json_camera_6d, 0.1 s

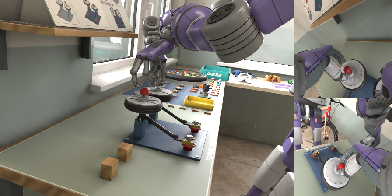R 43 -62 874, -3 97 23, 16 23 -96, 19, tips 15 26 125, 25 60 126, 7 61 126, -10 43 56. L -4 -48 733, -11 95 28, 82 -7 57, 42, tips 15 -18 125, 24 -75 125, 7 -75 125, -10 -40 66. Base. Camera 349, 10 -96 -27
{"right": {"position": [0.043, -0.062, 0.874], "rotation": [0.987, -0.005, 0.162, 0.159, 0.228, -0.961], "gripper": 0.019, "thumb": [0.015, 0.026, 0.125], "index": [0.025, 0.060, 0.126], "middle": [0.007, 0.061, 0.126], "ring": [-0.010, 0.043, 0.056]}, "left": {"position": [-0.004, -0.048, 0.733], "rotation": [-0.565, -0.288, 0.773, 0.818, -0.070, 0.571], "gripper": 0.042, "thumb": [0.015, -0.018, 0.125], "index": [0.024, -0.075, 0.125], "middle": [0.007, -0.075, 0.125], "ring": [-0.010, -0.040, 0.066]}, "base": [0.000, 0.000, 0.000]}

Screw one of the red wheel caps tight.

{"right": {"position": [0.043, -0.062, 0.875], "rotation": [0.986, 0.007, 0.165, 0.158, 0.242, -0.957], "gripper": 0.004, "thumb": [0.017, 0.049, 0.118], "index": [0.022, 0.049, 0.122], "middle": [0.006, 0.050, 0.121], "ring": [-0.010, 0.043, 0.056]}, "left": {"position": [-0.004, -0.045, 0.734], "rotation": [-0.565, -0.283, 0.775, 0.818, -0.072, 0.571], "gripper": 0.040, "thumb": [0.015, -0.021, 0.125], "index": [0.024, -0.073, 0.125], "middle": [0.007, -0.073, 0.125], "ring": [-0.010, -0.040, 0.065]}, "base": [0.000, 0.000, 0.000]}
